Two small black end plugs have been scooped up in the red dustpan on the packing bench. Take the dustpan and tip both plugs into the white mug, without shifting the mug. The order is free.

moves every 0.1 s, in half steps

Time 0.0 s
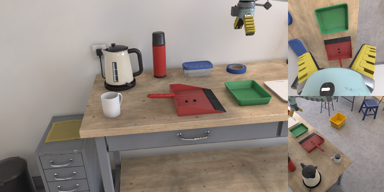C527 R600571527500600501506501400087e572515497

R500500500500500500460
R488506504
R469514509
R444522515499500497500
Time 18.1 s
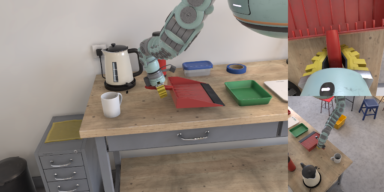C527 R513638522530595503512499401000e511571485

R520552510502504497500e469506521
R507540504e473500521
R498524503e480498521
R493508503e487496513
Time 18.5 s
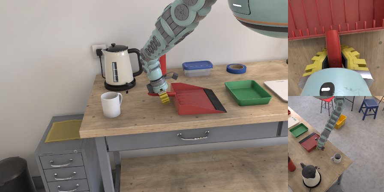C527 R514646523531595503510500401000e506571489

Re496498507
hold
hold
R499500502499500502536
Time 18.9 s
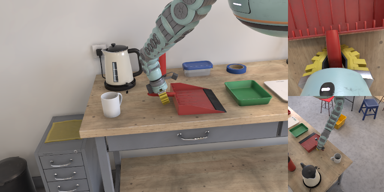C527 R514646523531595503510500401000e506571490

hold
hold
hold
hold
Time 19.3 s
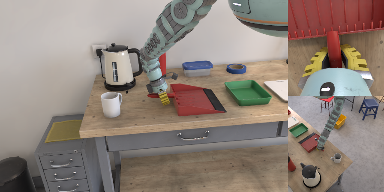C527 R514646523531595503510500401017e506571490

hold
hold
hold
hold
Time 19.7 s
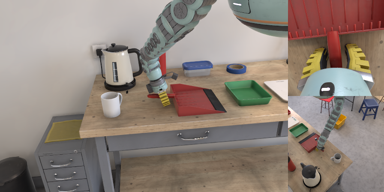C527 R514646523531595503510500401043e506571490

hold
hold
Re504512493
Re511520490
Re515520490
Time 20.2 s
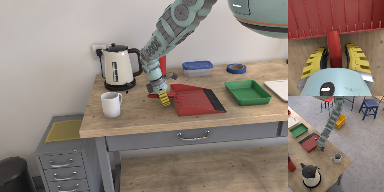C527 R514646523531595503510500401043e507573489

Re515516495
Re509510496
R501502498498500499500e508510498
R498502499e507510497
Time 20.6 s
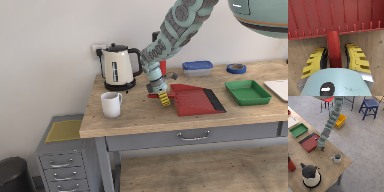C527 R514646523531595502511499401043e510575488

Re507508497
R501500498
R503500499500500500500
hold
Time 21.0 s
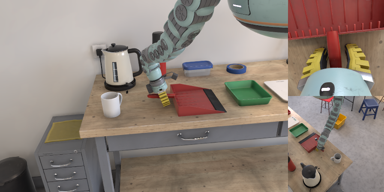C527 R514646523531595503511499401043e511577488

hold
R497500501
hold
Re504506498
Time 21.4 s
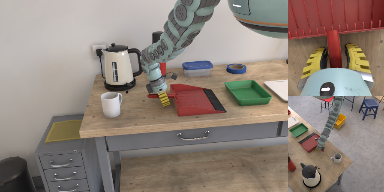C527 R514646523531595503511499401043e510577488

hold
hold
hold
hold
hold
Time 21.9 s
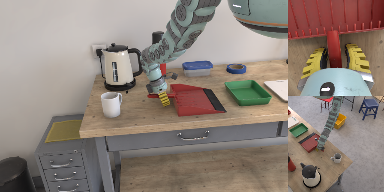C527 R514646523531595503511499401043e511577487

Re504492505
hold
Re504486509
hold
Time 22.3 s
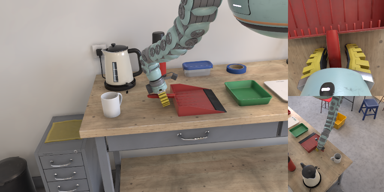C527 R514646523531595503511500401043e511576488

R503498499e504492505
R500476500e502490492
R496448502500498500500e493492477
R490422505500492500500
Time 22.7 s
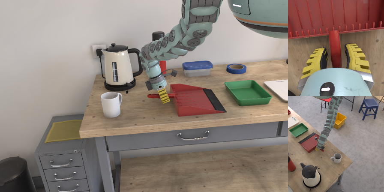C527 R514640523531595503511500401043e511575486

R485408510502484497500
R480410514503476495500
R476418516504468493500
R474430517506464494500e466472482
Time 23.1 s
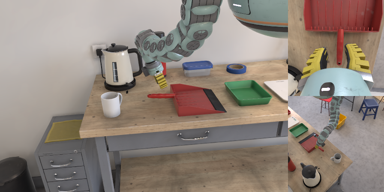C527 R510622526532594511526502404043e504570481

R472438516506462494500
R473444519507460492500
R469446521507460492500
R467450520506462494500
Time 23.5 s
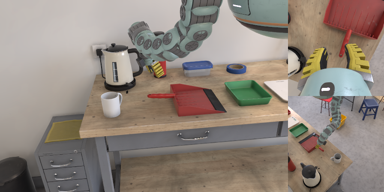C527 R504610529531592524552504415043e498566478

R466452522506464494500
R466454522507462492500
R463454522507462492500
R460454525506462494500
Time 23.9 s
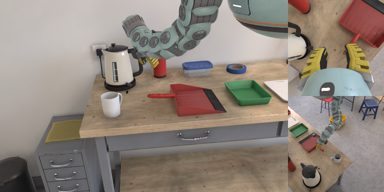C527 R497600534528589536573505432043e494561477

R459456526506464494500
R456456527506464494500
R450456529506462494500
R443452536506462494500
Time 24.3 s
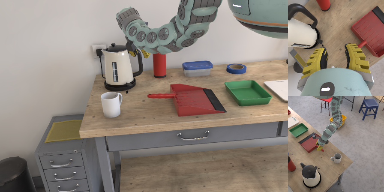C527 R488590540520586546589503455043e491556479

R440450538506464494500
R433448542507466497500
R430450542507468497500e502438548
R442460538504476498500
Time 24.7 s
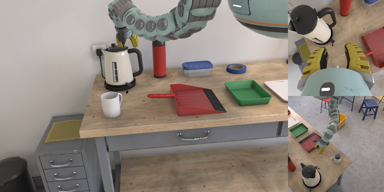C527 R474580549512584554598500478043e490545487

R456472527501486498500
R475484515502494501500
hold
hold
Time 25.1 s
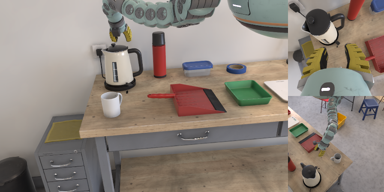C527 R468576552509583555599500485043e490538493

R502502501
hold
hold
R500506500
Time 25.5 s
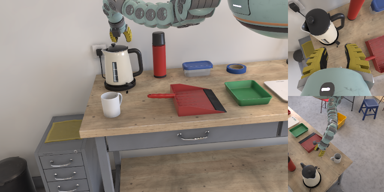C527 R468576552508583555599500485043e490538493

R500514500e500512500
R501524498e500524500
R501534498e500534500
R502542501e502540501
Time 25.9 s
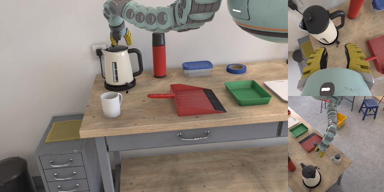C527 R468581552508583555599500485043e490543492

R500550500e500546500
R500546500e500544500
R500542500e500544500
R500544500e500544500
